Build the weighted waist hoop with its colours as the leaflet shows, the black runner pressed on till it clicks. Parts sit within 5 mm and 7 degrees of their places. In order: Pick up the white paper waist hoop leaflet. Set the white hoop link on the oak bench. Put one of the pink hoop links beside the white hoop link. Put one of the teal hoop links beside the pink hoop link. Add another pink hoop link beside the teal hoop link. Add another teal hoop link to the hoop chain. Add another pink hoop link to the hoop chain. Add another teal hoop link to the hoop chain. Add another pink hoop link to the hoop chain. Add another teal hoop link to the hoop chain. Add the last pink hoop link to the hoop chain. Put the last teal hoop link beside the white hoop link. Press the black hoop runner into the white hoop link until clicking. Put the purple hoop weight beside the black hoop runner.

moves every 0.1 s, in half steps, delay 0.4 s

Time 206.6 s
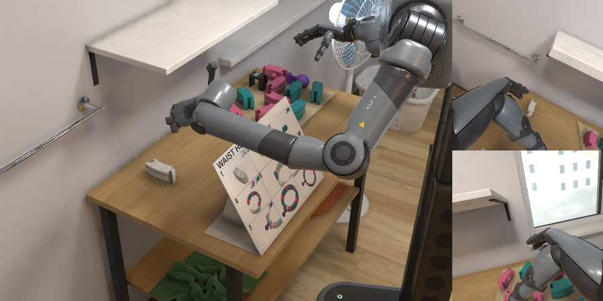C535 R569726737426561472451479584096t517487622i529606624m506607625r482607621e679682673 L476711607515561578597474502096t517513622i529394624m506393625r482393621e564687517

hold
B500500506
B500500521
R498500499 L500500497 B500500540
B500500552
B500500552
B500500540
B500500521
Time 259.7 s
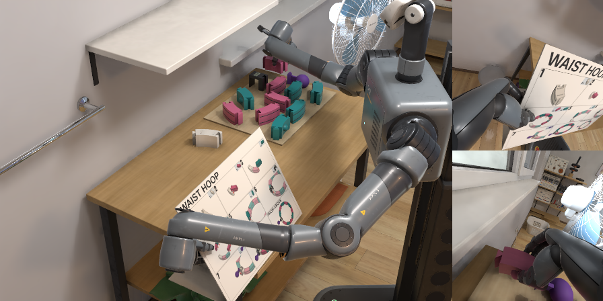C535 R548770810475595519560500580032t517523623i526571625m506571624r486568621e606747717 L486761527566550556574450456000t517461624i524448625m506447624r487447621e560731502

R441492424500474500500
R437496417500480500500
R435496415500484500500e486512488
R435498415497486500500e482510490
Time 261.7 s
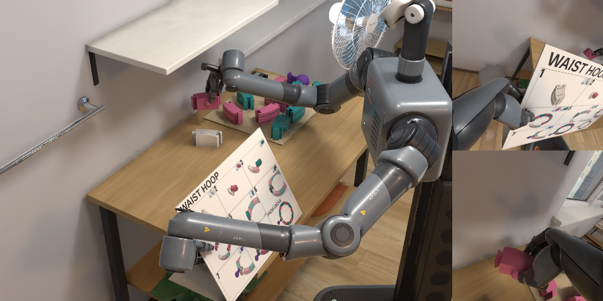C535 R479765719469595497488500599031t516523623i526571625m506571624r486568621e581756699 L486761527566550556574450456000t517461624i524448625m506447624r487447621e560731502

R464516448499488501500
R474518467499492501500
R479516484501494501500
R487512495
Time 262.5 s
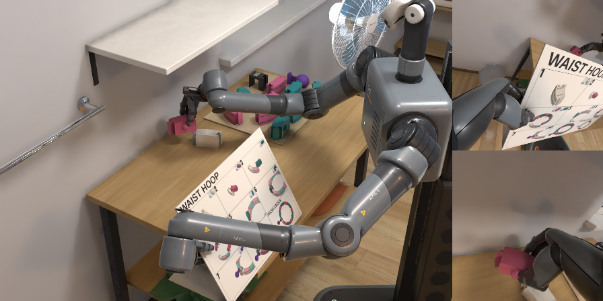C535 R463772697471595491469499595031t517523623i526571625m506571624r486568621e570755691 L486761527566550556574450456000t517461624i524448625m506447624r487447621e560731502

hold
R500500500
R499504499497496500500
R499506496496494501500
R500506497496496501500
R499506499497496500500
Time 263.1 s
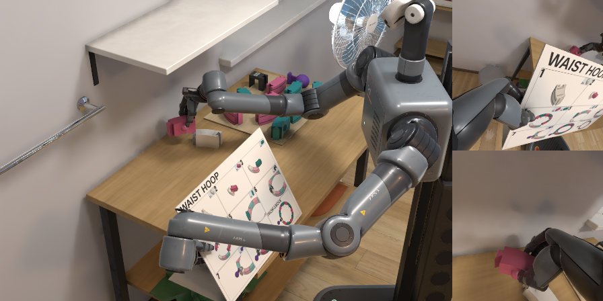C535 R462772697470595491469500595031t517523623i526571625m506571624r486568621e570755691 L486761527566550556574450456000t517461624i524448625m506447624r487447621e560731502

R499506501
R500504503
R501504504
R503506503
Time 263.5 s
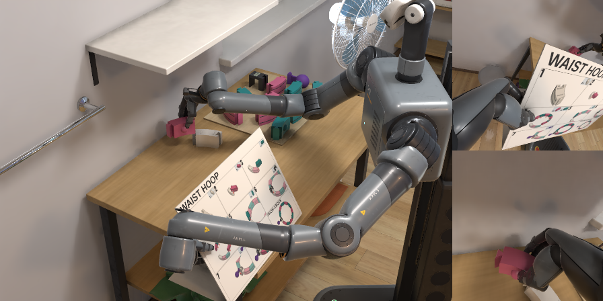C535 R462774696470595487466502594031t517523623i526571625m506571624r486568621e571756691 L486761527566550556574450456000t517461624i524448625m506447624r487447621e560731502

R501508501
R500508500
R500508500
R501508499
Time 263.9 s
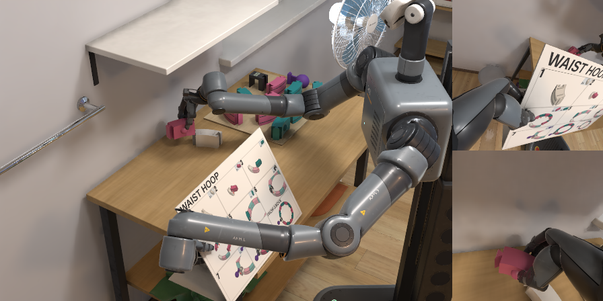C535 R462775696470595487465502594031t517523623i526571625m506571624r486568621e572756691 L486761527566550556574450456000t517461624i524448625m506447624r487447621e560731502

R501508499
R500510500
R500510500
R500510500
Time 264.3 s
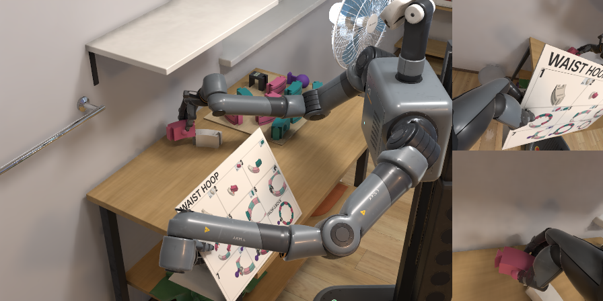C535 R462777697470595487465502594031t517523623i526571625m506571624r486568621e572756691 L486761527566550556574450456000t517461624i524448625m506447624r487447621e560731502

R500510500
R501510499
R501510499
R501510501
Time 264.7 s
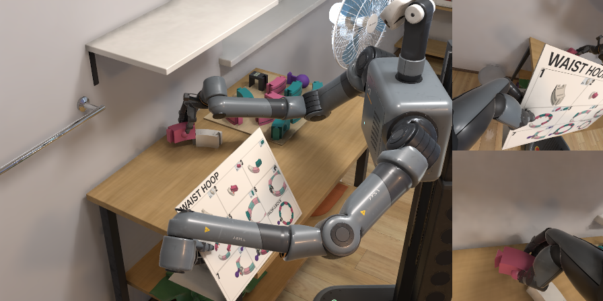C535 R462779696470595487465502594031t517523623i526571625m506571624r486568621e572757691 L486761527566550556574450456000t517461624i524448625m506447624r487447621e560731502

R501510501e503498506
R500510500
R501508501
R500510500
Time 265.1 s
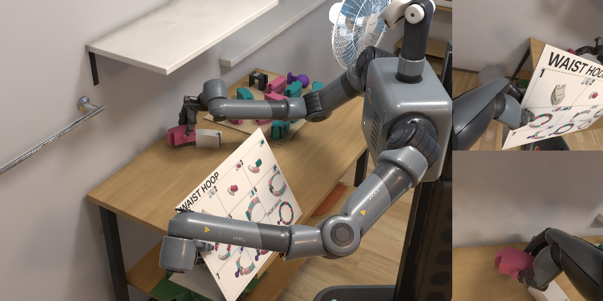C535 R462782696470595487465502594031t517523623i526571625m506571624r486568621e573758690 L486761527566550556574450456000t517461624i524448625m506447624r487447621e560731502

R500510500t505532489r500497500
R501510499
R503510500
R501510501r500495499
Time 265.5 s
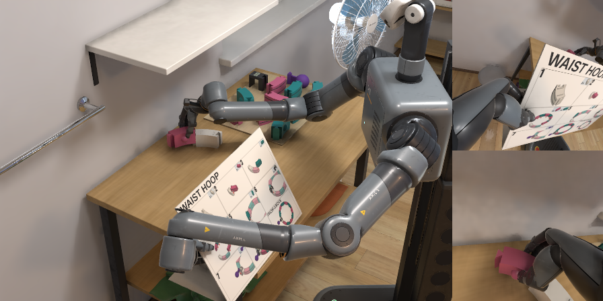C535 R462784696470595487465502594031t517523623i526571625m506571624r486568621e573758691 L486761527566550556574450456000t517461624i524448625m506447624r487447621e560730502

R500510500
R500506500
R500502500
hold
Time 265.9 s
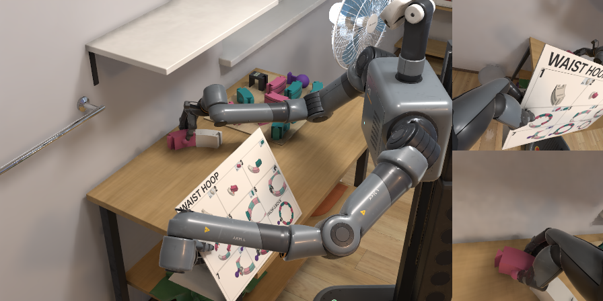C535 R462786696470595487465502594031t517523623i526571625m506571624r486568621e574758690 L486761527566550556574450456000t517461624i524448625m506447624r487447621e560730502

hold
Rt501517496i499490498m500495499r500498500
Rt500499500i500499500m500499500r500499500
Ri500501500m500501500r500501500 Lm500506497
Rt500499500i500502500m500502500r500502500
Rt500499500i500502500m500503500r500503500
Rt500498500i500503500m500503500r500503500
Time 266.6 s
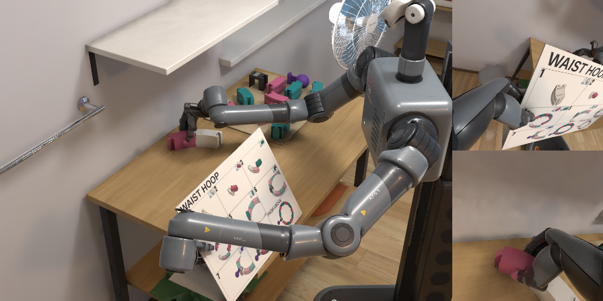C535 R462787696470595487465502594033t518521623i526571625m506571624r486568621e574758690 L486761527566550556574450456000t517461624i524448625m506447624r487447621e560730502

R500502500t500491500i501508500m500508500r499510500
Rt500491500i501507500m500506500r499510500
Rt499493500i500504500
Rt499499500
R500486500t499502500
R500466500
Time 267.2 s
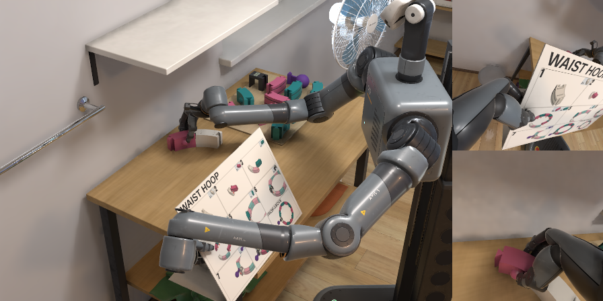C535 R462788696470595487465502594046t518515623i526578625m506578624r485576621e574758690 L486761527566550556574450456000t517461624i524448625m506447624r487447621e560730502

R504444502499502501500
R508426503499504501500t500501500
R518432513500512503500
R530458529500524506500
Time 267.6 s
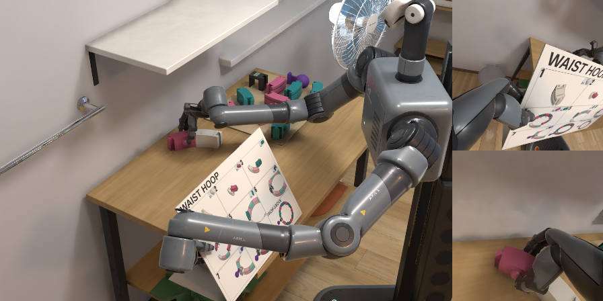C535 R462786696470595487465502594051t517512623i527580625m506580624r484580621e574758690 L486761527566550556574450456000t517461624i524448625m506447624r487447621e560730502

R539480540498532507500e518506510
R540488545497534508500
R537488545498534510500
R540490542500534508500
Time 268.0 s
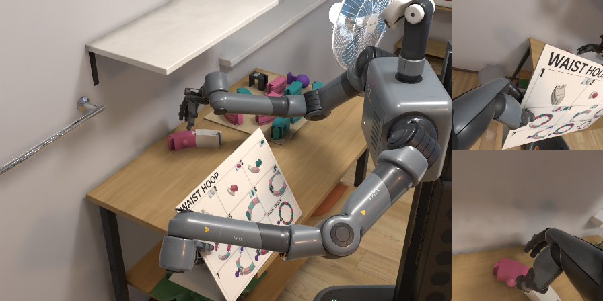C535 R464773697468594488470502595050t517513623i527580625m506580624r484580621e573757691 L486761527566550556574450456000t517461624i524448625m506447624r487447621e560730502

R542490541503536509500
R542492541503536509500
R539494540503534509500
R540496542503534509500
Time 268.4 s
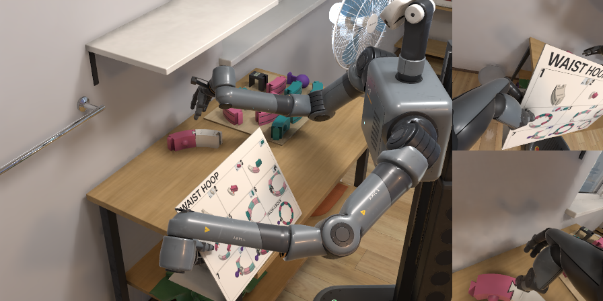C535 R473769708459591496497503600050t517513623i527580625m506580624r484580621e578759693 L486761527566550556574450456000t517461624i524448625m506447624r487447621e560730502

R540494539504534510500e514504503
R540496539504534510500e513504505
R540496539505534509500e510504502
R540498539504534507500
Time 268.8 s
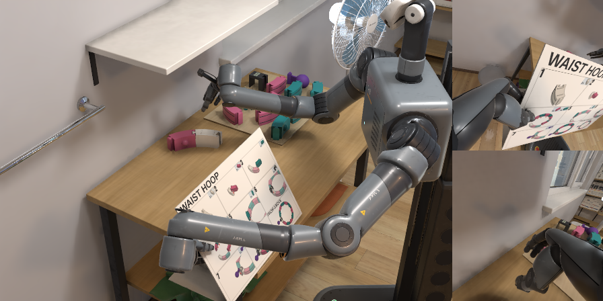C535 R482767718453588510524502597050t517513623i527580625m506580624r484580621e581761692 L486761527566550556574450456000t517461624i524448625m506447624r487447621e560730502

R539500540507536507500
R539500540507536507500
R539500540507534507500
R539500540508534506500e499506490
